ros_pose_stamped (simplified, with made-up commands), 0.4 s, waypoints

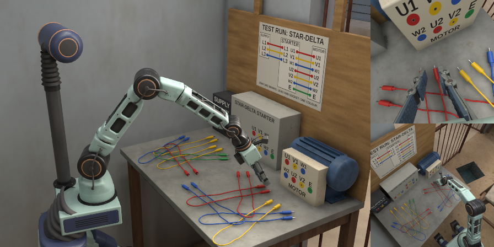R 663 -137 65, 50 -1 -87, -3 -100 -1, 29. Base. Camera -121 -1508 949, 29 87 -38, 95 -32 -1
pose: {position: {x: 0.6631, y: -0.1372, z: 0.0646}, orientation: {x: -0.966, y: 0.014, z: -0.257, w: 0.001}}
gripper: {position: 0.0286}
base: {forward: 0.0000, left: 0.0000, turn_left: 0.000}

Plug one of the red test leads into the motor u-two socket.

pose: {position: {x: 0.6603, y: -0.1426, z: 0.0228}, orientation: {x: -0.968, y: 0.014, z: -0.252, w: 0.002}}
base: {forward: -0.0001, left: -0.0001, turn_left: 0.000}
